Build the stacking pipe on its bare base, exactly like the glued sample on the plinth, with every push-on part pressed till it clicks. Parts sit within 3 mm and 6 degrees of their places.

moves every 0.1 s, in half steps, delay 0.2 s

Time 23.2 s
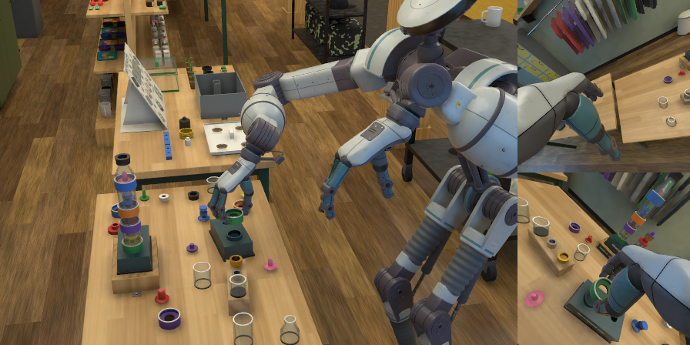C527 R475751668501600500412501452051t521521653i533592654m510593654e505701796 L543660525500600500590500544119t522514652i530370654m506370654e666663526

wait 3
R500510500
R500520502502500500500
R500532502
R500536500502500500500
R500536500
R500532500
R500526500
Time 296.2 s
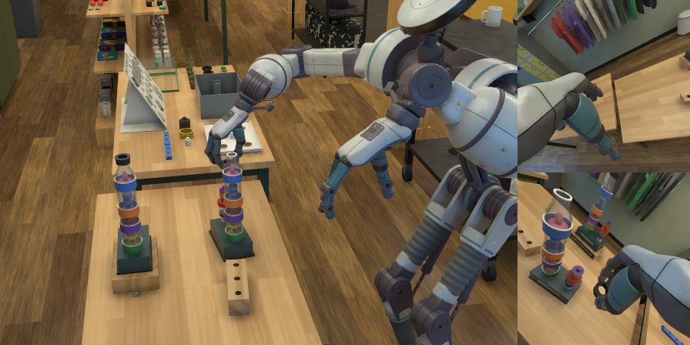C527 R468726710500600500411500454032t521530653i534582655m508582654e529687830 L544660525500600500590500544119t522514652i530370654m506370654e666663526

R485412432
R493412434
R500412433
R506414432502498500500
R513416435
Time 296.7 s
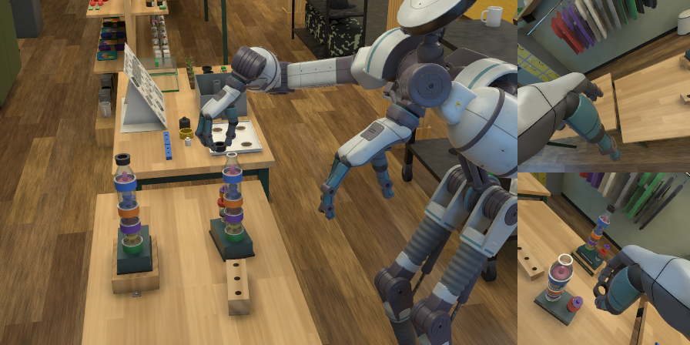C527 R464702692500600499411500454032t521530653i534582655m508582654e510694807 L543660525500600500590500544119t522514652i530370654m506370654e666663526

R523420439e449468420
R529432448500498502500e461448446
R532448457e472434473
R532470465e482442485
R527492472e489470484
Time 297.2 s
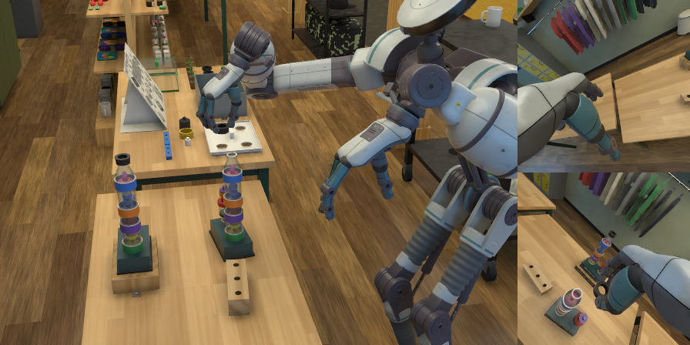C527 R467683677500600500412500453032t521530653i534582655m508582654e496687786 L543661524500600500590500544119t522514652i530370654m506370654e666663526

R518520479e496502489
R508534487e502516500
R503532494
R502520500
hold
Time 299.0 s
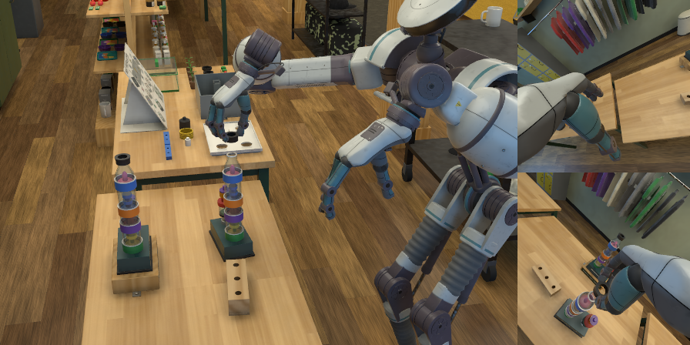C527 R474687669500600500412500452032t521530653i534582655m508582654e494684784 L544660525500600500590500544119t522514652i530370654m506370654e666663526

R500534500
R500528500
R500520500
R500514500
R500510500
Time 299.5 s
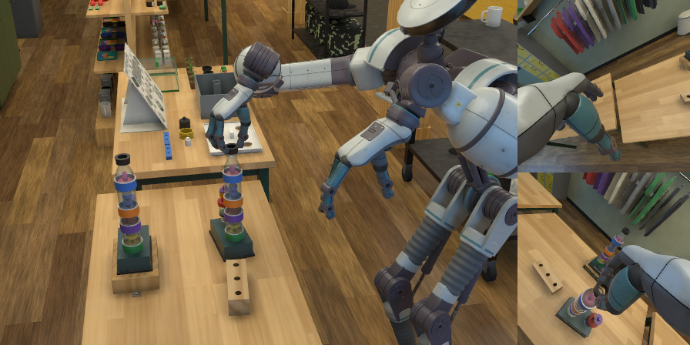C527 R474695669501600499412501452032t521530653i534582655m508582654e496688786 L543660525500600500590500544119t522514652i530370654m506370654e666663526

R500508500
R500506500
R500508500
hold
hold
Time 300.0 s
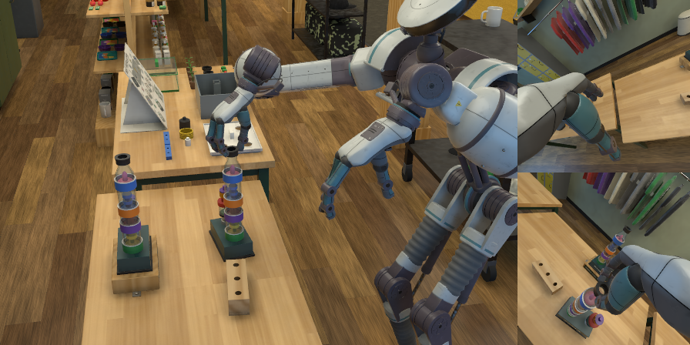C527 R474697669501600499412501452031t521531653i534582655m508582654e497689787 L544660525500600500590500544119t522514652i530370654m506370654e666663526

Rt502524494
hold
R500506500
Rt502527492i498484495m500488495
R500508500t503530491i498483495m500487495
R500510500m500486495
Rt503531491
R498512500m500487495
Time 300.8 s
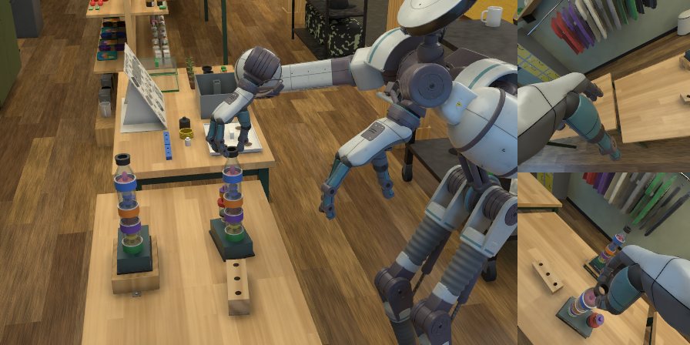C527 R474698669501600499412500452031t521531653i534581654m508581654e497690787 L544660525500600500590500544119t522514652i530370654m506370654e666663526

R498514500
R500514502
R500516502
hold
hold
hold
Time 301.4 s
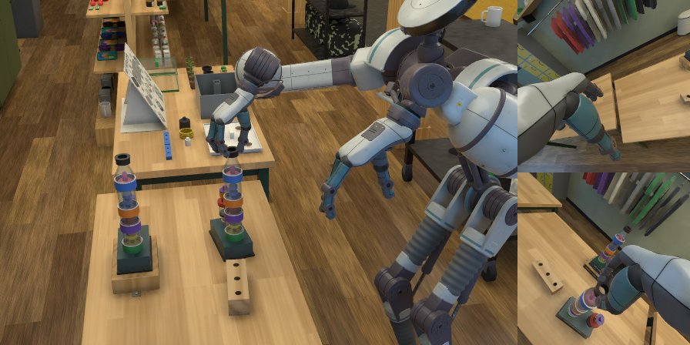C527 R474698669501600499412500452030t521531653i534581654m509581653e497690787 L544660525500600500590500544119t522514652i530370654m506370654e666663526

R498516502500500498500t504534488i497483494m500486495
R498516502496500497500t504535488i497482494
R498518502495500495500
R497520504
R498522502498498498500
R498520500
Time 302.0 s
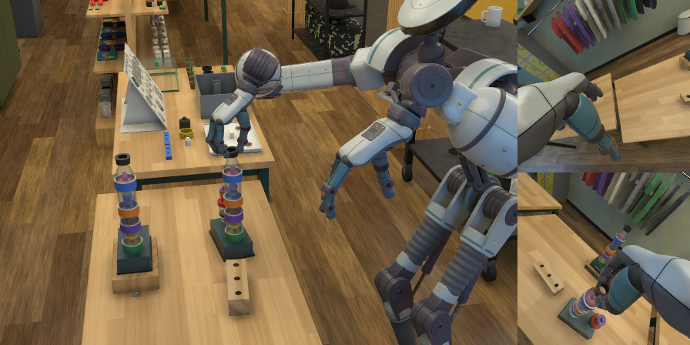C527 R474699669502600496412500452029t521532653i534580654m509581653e498691788 L544660525500600500590500544119t522514652i530370654m506370654e666663526

R498520500
R498522500
R498524500
R498524500i497483495m499485495
hold
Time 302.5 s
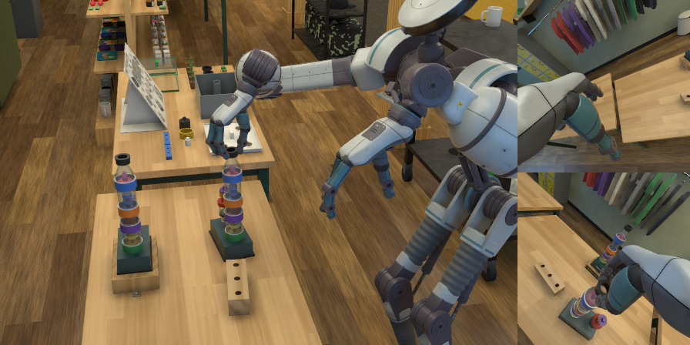C527 R474700669502600495412500452027t522533652i534580654m509581653e499691790 L544660525500600500590500544119t522514652i530370654m506370654e666663526

R498522500
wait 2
R498518502
R498512502e501496504
R498508500
R498506500
R498506500
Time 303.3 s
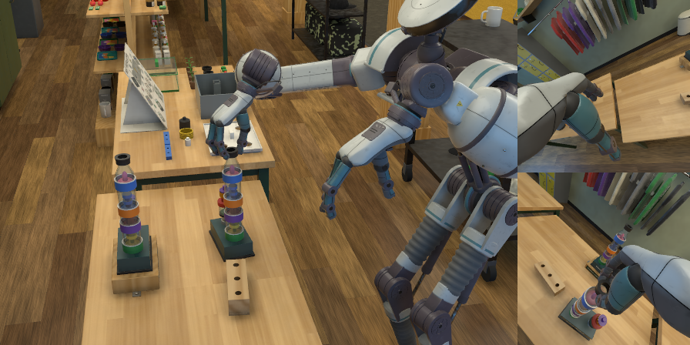C527 R474700669503600495412500452027t521533652i533581654m509581653e499691790 L544660525500600500590500544119t522514652i530370654m506370654e666663526

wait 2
R498504500t502517496i499491498m500492497
R498502500t500499500i500499500m500499500
Ri500501500m500501500
hold
R500500500t500501500i500501500m500501500
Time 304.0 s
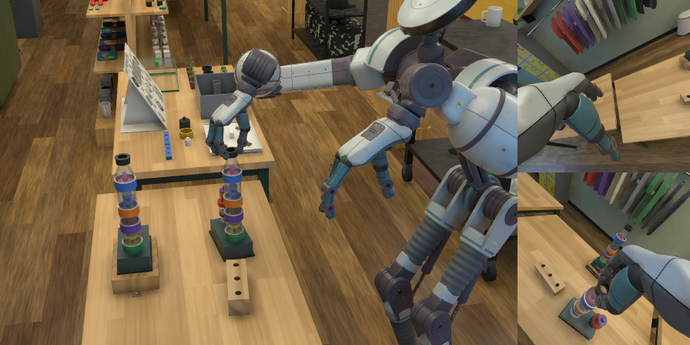C527 R474700669503600496412501452030t521530653i534581655m509581654e498691790 L544660525500600500590500544119t522514652i530370654m506370654e666663526

Rt500500499i500501500m500501500
Rt500497500i500505500m500505500
Rt500493500i500511500m500511500
R500496500t500489501i500512500m500511500
R500490500502500500500t500493501i500508500
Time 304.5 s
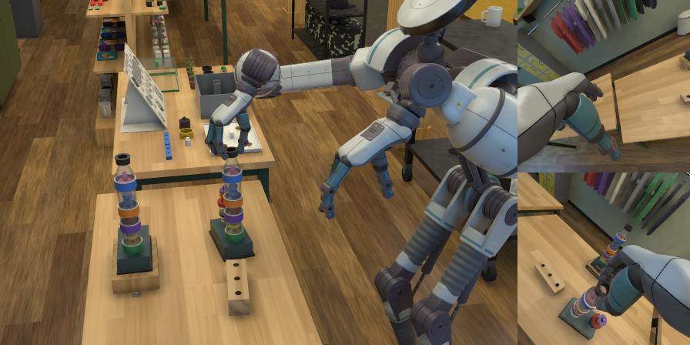C527 R474700669503600496412501452037t521528652i534585655m509585654e498691790 L544660525500600500590500544119t522514652i530370654m506370654e666663526

R500482500504500503500t500497501i500503500
R500476500504500503500t500501500
R500474500504500503500
R500474498504500503500
R500480500504500503500
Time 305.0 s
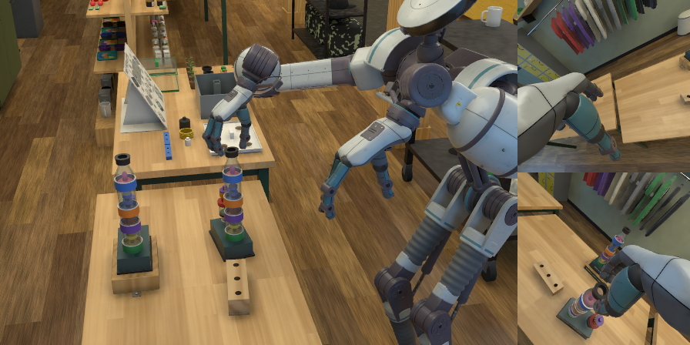C527 R474696669502600498412500452054t521521653i534595655m509595654e497689788 L544660525500600500590500544119t522514652i530370654m506370654e666663526

R500488500
R500494500
hold
hold
hold
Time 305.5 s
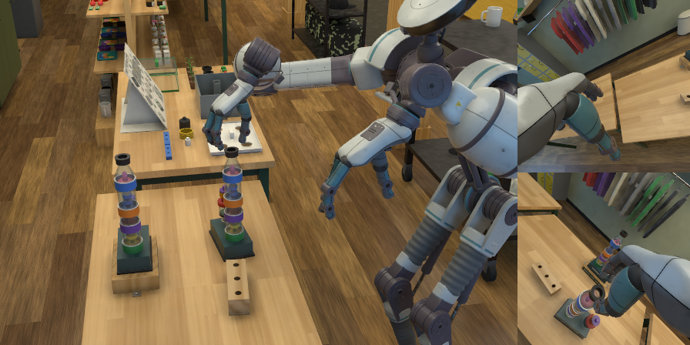C527 R474692669500600500412500452053t521521653i534595655m509595654e495687786 L543660525500600500590500544119t522514652i530370654m506370654e666663526

hold
R506492501498500500500t500503500i500496500m500497500
R510484502496500497500t500505500i500495500m500496500
R508486501i500495500
R502492500t500504500i500495500m500496500
Rt500504500i500495500m500496500
Ri500495500
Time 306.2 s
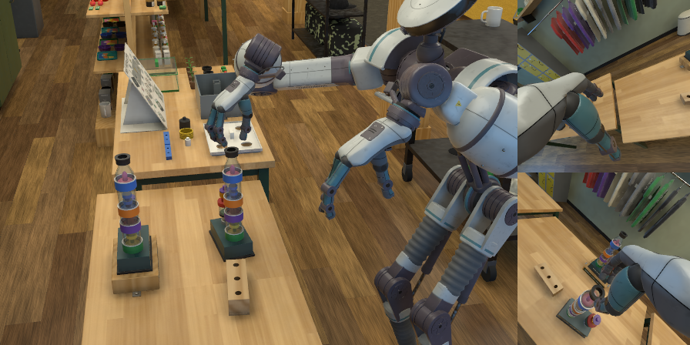C527 R475689669501600498412500452045t521526653i534590655m509591654e495686786 L544660525500600500590500544119t522514652i530370654m506370654e666663526

Rt500504500i500495500m500496501
Rt500504500i500495500m500496501
Rt500504500i500495500m500496500
Rt500504500i500495500m500494500
Rt500504500i500495500m501495500
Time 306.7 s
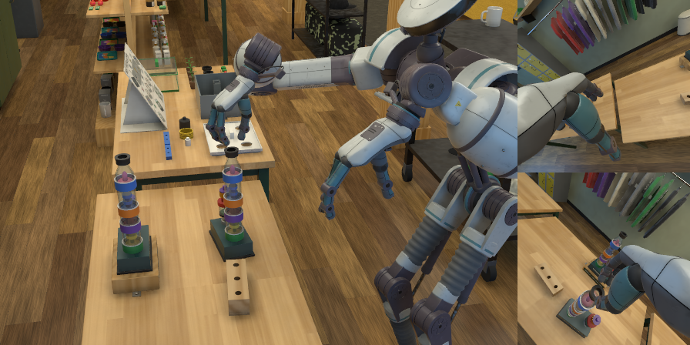C527 R475689669501600498412500452032t521531653i534582655m509585655e495686786 L543660525500600500590500544119t522514652i530370654m506370654e666663526

Rt500504500i500495500m501495500
Rt500504500i500495500m500495500
Rt500504500i500495500m500494500
Rt500505500i500494500m500495500
Rt500505500i500494500m500494500
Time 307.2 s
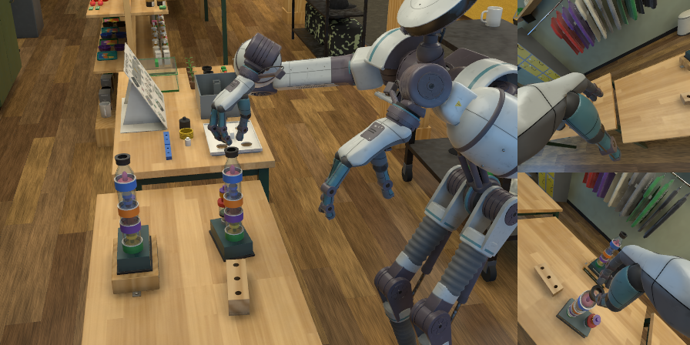C527 R475689669501600498412500452019t522536653i534574655m509577655e495686786 L543660525500600500590500544119t522514652i530370654m506370654e666663526

Rt500505500i500494500m500494500
Rt500505500i500494500m500494500
R500504500t500505500m500494500
R500508500t500505500
R500512500t499505500
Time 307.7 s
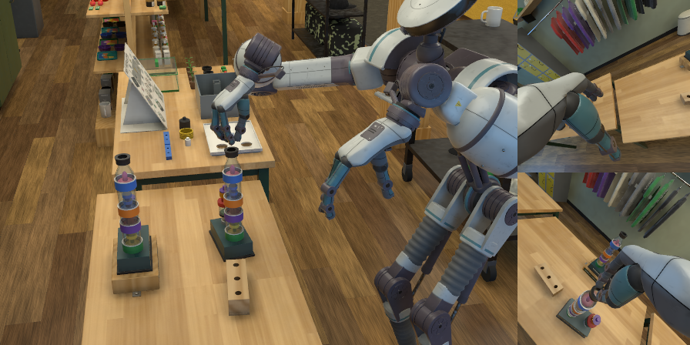C527 R475689669501600498412500452003t522544653i534566655m509568655e495686786 L543660525500600500590500544119t522514652i530370654m506370654e666663526

R500514500t499505500
R500514500t500502499i500499499m500499499
R500512502t501504498i499498498m500497498
R500512500t501507497i499497498m499496498
R500512500t501506499
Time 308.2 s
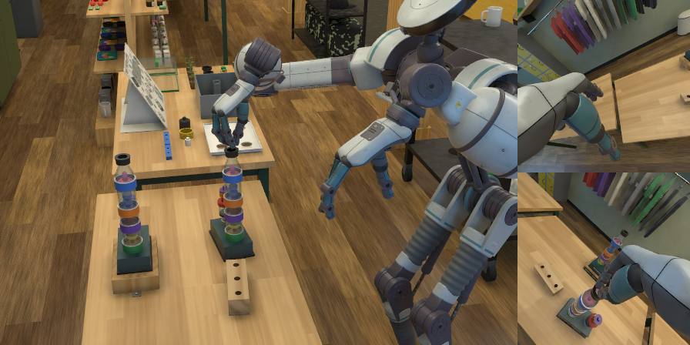C527 R475692669501600498412500452000t521549653i534564654m509564654e496687786 L543660525500600500590500544119t522514652i530370654m506370654e666663526

R500512500t500502500i500499500m500499500
R500512500
R500516500t500503499
R500520500t501507498i499496499m500497499
R498524500m499497499
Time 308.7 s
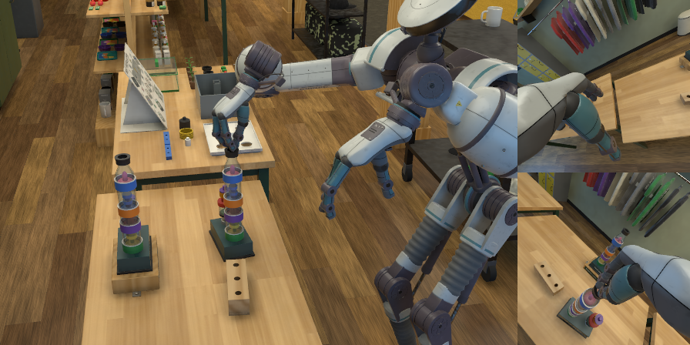C527 R475694669501600498412500452000t522550653i534564654m509563654e497689787 L544660525500600500590500544119t522514652i530370654m506370654e666663526

R496528499t501508497
R496530499e506508511
R498534500e506506511
R498538502
R498538502
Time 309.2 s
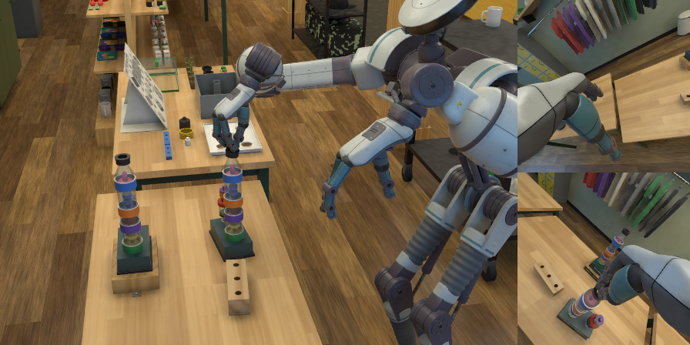C527 R475695669500600497412499452000t521549653i533561653m508561652e497689788 L544660525500600500590500544119t522514652i530370654m506370654e666663526

R496542499
R496546499
hold
R496548501
hold
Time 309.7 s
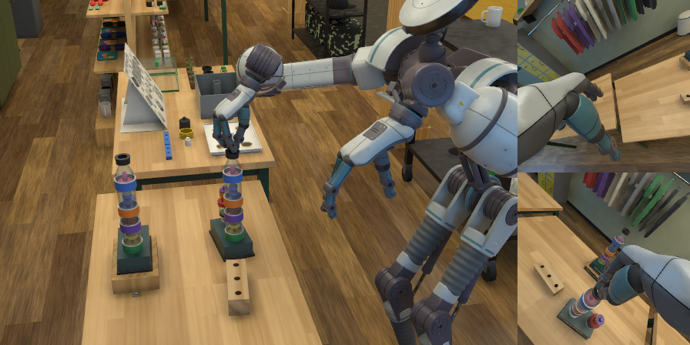C527 R475696669500600497412499452000t521550652i533561654m508562653e497689788 L545660525500600500590500544119t522514652i530370654m506370654e666663526

hold
hold
R496536499
R496526499
R498516500
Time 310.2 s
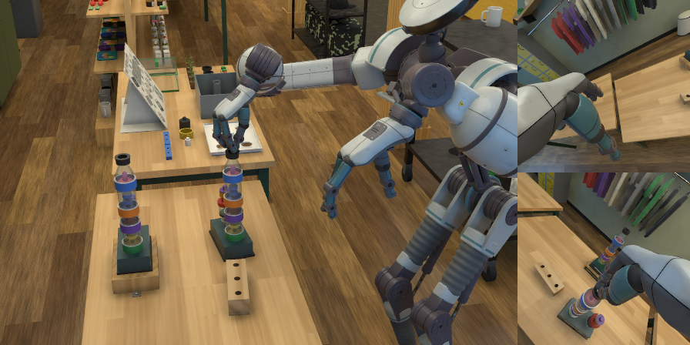C527 R475696669501600497412499452000t521551652i533562654m508562653e497689788 L545660525500600500590500544119t522514652i530370654m506370654e666663526

R500508502
R500502502
R500494502m500498499
R500482500
R500472500
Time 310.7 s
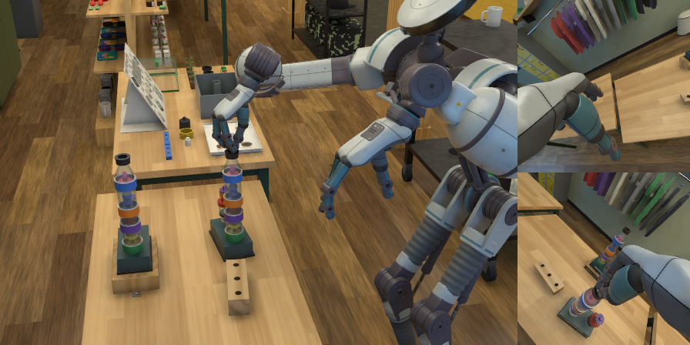C527 R475696669501600498412500452000t521551652i534562654m508562654e497689788 L544660525500600500590500544119t522514652i530370654m506370654e666663526

R500464500
R500458500
R500460500
R500472498
R500486500
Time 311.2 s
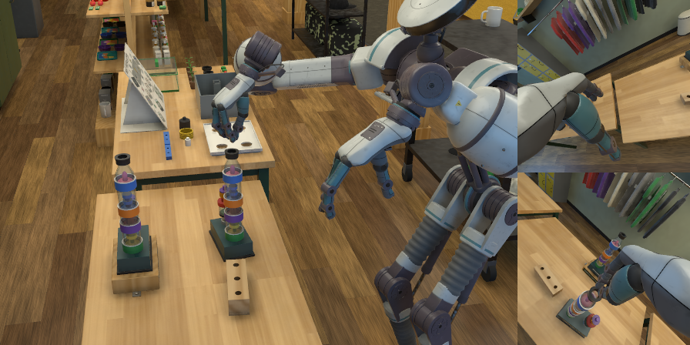C527 R475688669501600498412500452000t521551652i534562654m508562653e495685785 L544660525500600500590500544119t522514652i530370654m506370654e666663526

Rt500501500i499500500m500501500
hold
hold
Ri500499500
Rm500499500
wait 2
R500492500t500498500i501504500m501504501
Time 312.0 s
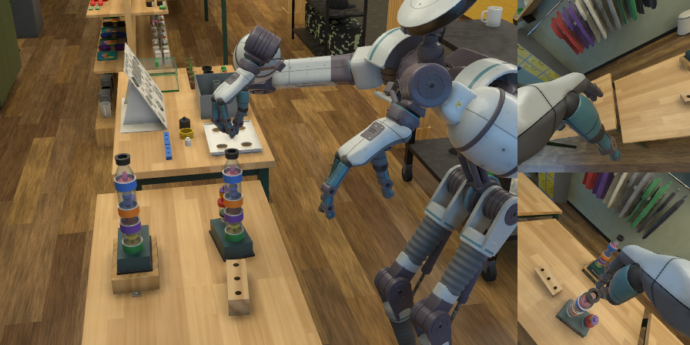C527 R475684669501600498412500452000t521550653i533563655m508563654e494684784 L544660525500600500590500544119t522514652i530370654m506370654e666663526

R497484504t500480502i502516502m501522503
R493474515t500460502i502538503m501536503e502482514
R489470530t500457500i500543500m500538500
R481472551m499528498
R471482572i498517497m499517498
R464492587
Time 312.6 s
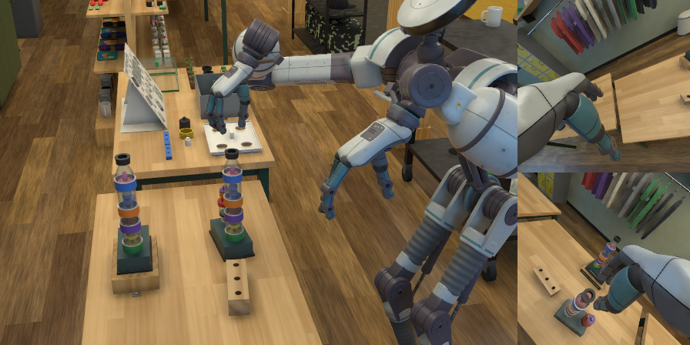C527 R474680671501600498412500452045t521524655i536589658m510590657e495680786 L543660524500600500590500544119t522514652i530370654m506370654e666663526

R464498591
R467500584
R471500572
R476500557e537484557
R482502544
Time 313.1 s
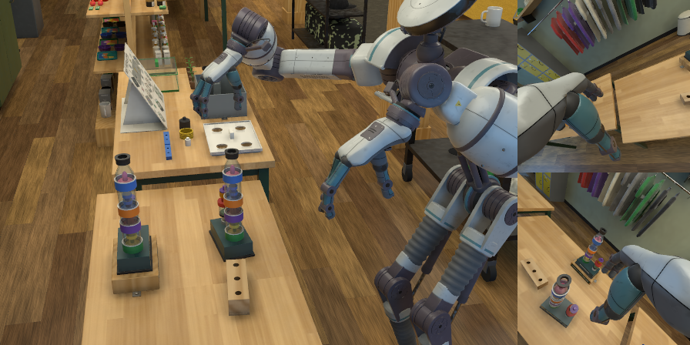C527 R465676694501600498412500452090t521502653i533613655m509613655e505678806 L543660525500600500590500544119t522514652i530370654m506370654e666663526

R489500530
R493502519
hold
R498500502
hold
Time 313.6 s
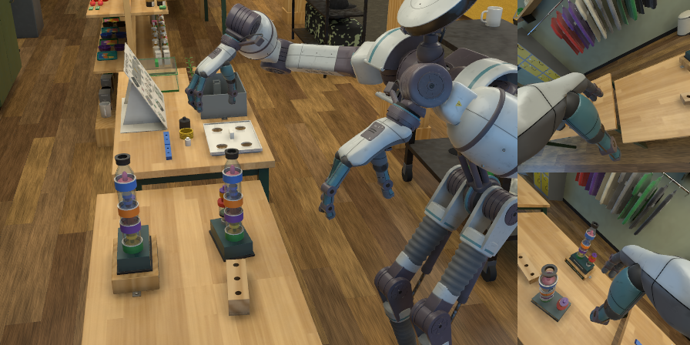C527 R461676704501600498413500452090t521502653i533613655m509613655e511675816 L544660525500600500590500544119t522514652i530370654m506370654e666663526

hold
hold
hold
hold
hold
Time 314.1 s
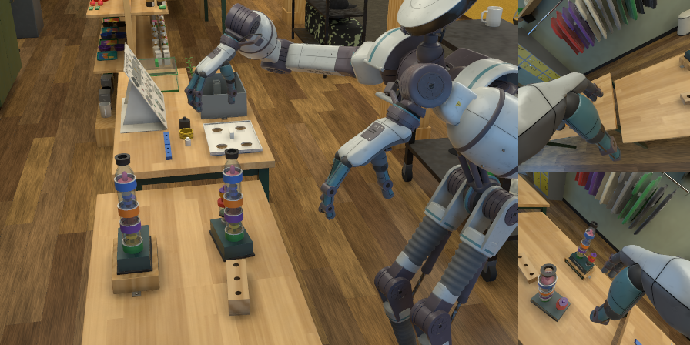C527 R461676705501600498412500452090t521502653i533613655m509613655e512675816 L544660525500600500590500544119t522514652i530370654m506370654e666663526

hold
hold
hold
hold
hold
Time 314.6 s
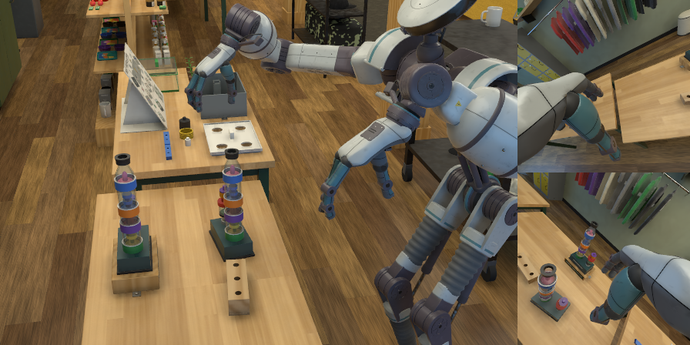C527 R461676705501600498412500452090t521502653i533613655m509613655e512675816 L543660525500600500590500544119t522514652i530370654m506370654e666663526

done
